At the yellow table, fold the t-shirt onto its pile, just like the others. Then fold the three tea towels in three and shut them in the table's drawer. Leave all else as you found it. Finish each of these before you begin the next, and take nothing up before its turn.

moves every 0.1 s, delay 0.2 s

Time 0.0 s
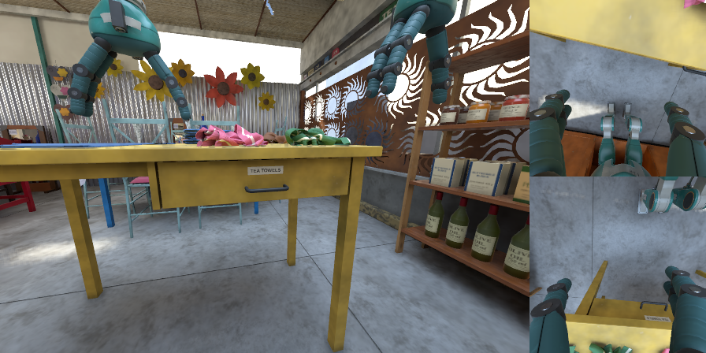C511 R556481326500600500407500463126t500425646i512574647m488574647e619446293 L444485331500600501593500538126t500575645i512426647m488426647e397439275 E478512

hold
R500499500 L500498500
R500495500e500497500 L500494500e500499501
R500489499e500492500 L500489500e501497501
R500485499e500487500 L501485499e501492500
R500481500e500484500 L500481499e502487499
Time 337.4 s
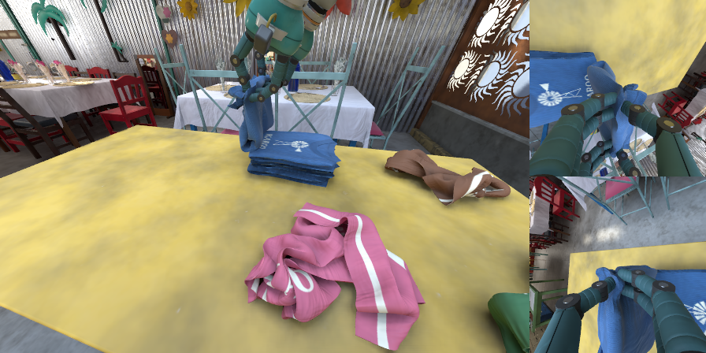C535 R503515381452574546580559490001t500490644i512508646m488510644e569470289 L494515350464584540412455515003t500511644i512493646m488491645e453450288 E500535

R516505496500500502500 L516505496
R515506496 L516507495
R516508496499499501500 L516508496500500499500
R515509497500499501500 L515509496
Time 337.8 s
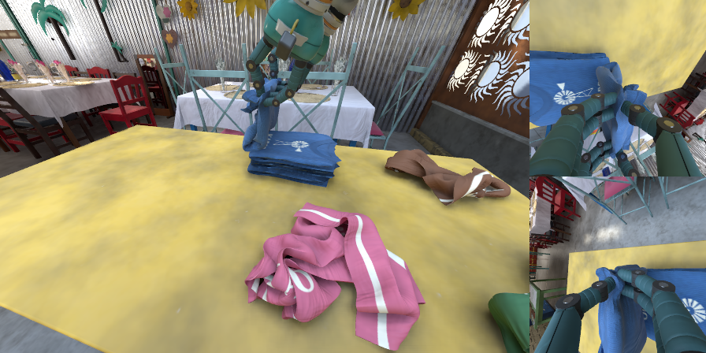C535 R510517379450574546579560490001t500490644i512508646m488510644e577471288 L501517348465584540412456515003t500511644i512493646m488491645e459453287 E500535

R515510497 L514509496
R515509497500500501500 L514509496
R514509496 L515510496500500499500
R514511496500499501500 L514511496
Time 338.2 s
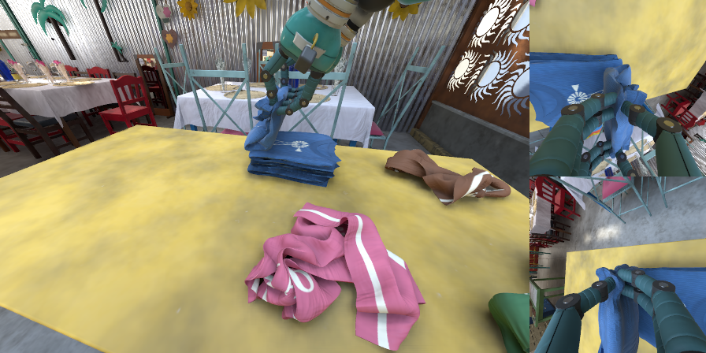C535 R517522377448573545578561491001t500490644i512508646m488510644e582474286 L509521346465585540411456516003t500511644i512493646m488491645e465456286 E500535

R513511497500499501500 L513511496
R514512497499500501500 L513511497
R513511497 L513511497500500499500
R513512497500500501500 L513512497
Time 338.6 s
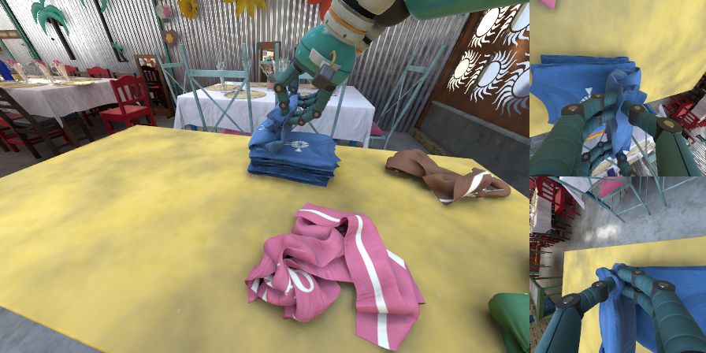C535 R522526376447573544578562491001t500490644i512508646m488510644e587477284 L514526345466585540411457516003t500511644i512493646m488491645e471460284 E500535

R512512497 L512512497
R512514497 L511513496
R511513498500499501500 L511513497500501499500
R510514497 L510514498
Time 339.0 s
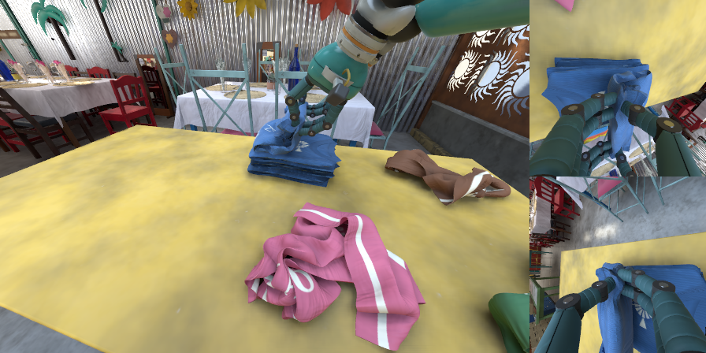C535 R527531375447572544577563491001t500490644i512508646m488510644e591481282 L519531343467586540411458516003t500511644i512493646m488491645e477465281 E500535

R509514497 L509514498500500499500
R508513498 L508512497500500499500
R507510499 L506510498500500499500
R504508499 L505508499
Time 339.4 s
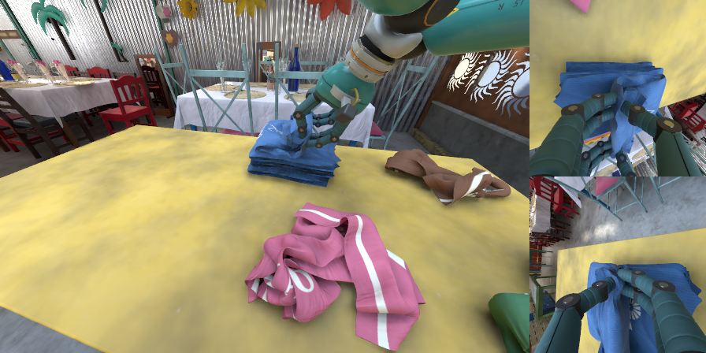C535 R532538373446572543577564491001t500490644i512508646m488510644e593484280 L523537342468586540410459516003t500511644i512493646m488491645e481469279 E500535

R503506500 L503506499
L502503499
R501501500
hold
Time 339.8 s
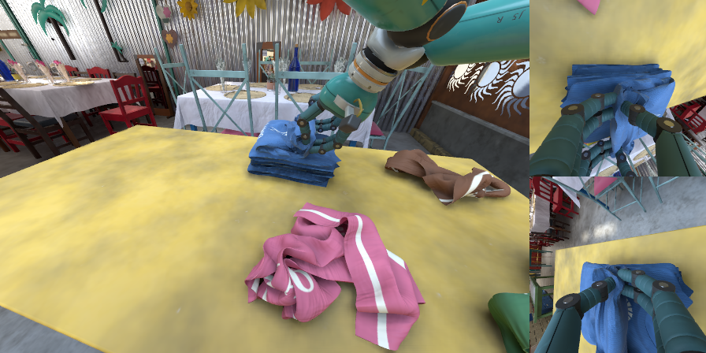C535 R533540373445572543577564491001t500490644i512508646m488510644e593486280 L525539342468586540410460516003t500511644i512493646m488491645e483472277 E500535

hold
hold
R501500500499501498500 L501501500499500499500m500514494
R501500500499501497500t500514493i500489495m500492497 L502500500499500498500t500486493i500512494m500509496
R502499500499501495500t500500499i500501499m500501500 L503500499499501497500t500499499i500499498m500499500
